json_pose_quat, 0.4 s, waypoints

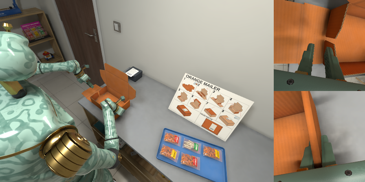R 476 -48 849, 57 0 -82, 0 -100 -1, 9. L 455 264 921, 26 -33 -91, -9 -94 32, 21. Base. Camera 62 -488 1657, 56 43 -71, 62 -78 2
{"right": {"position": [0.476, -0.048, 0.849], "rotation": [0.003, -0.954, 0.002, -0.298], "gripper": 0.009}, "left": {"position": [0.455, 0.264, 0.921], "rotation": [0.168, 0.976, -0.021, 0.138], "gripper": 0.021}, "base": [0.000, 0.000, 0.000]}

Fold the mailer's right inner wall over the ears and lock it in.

{"right": {"position": [0.476, -0.050, 0.850], "rotation": [0.037, -0.953, 0.013, -0.301], "gripper": 0.000}, "left": {"position": [0.468, 0.366, 0.899], "rotation": [0.346, 0.938, -0.008, 0.024]}}
